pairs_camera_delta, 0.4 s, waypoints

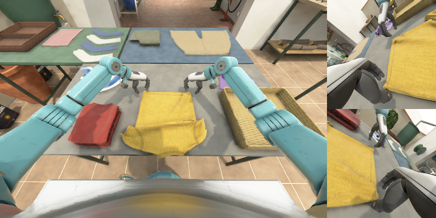R 164 -111 638, 0 56 83, -80 -50 34, 44, tips 15 17 124, 21 76 125, 4 77 125. L -124 -115 640, 0 56 83, -78 52 -35, 44, tips 15 -17 124, 21 -76 126, 4 -76 126. Base. Head 0 56. Camera 1331, 0 -56 -83

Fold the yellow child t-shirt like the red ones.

R: position x=+0 y=+3 z=+5 rotation rx=-0.1 ry=+0.0 rz=+0.0 grip=-8 thumb thumb_x=+0 thumb_y=+4 thumb_z=+0 index index_x=+0 index_y=-4 index_z=+0 middle middle_x=+0 middle_y=-4 middle_z=+0 | L: position x=+0 y=+3 z=+5 grip=-9 thumb thumb_x=+0 thumb_y=-4 thumb_z=+1 index index_x=+0 index_y=+5 index_z=+0 middle middle_x=+0 middle_y=+5 middle_z=+0 | base forward=+0 left=+0 turn_left=+0.0 | head pan=+0.1 tilt=-0.1
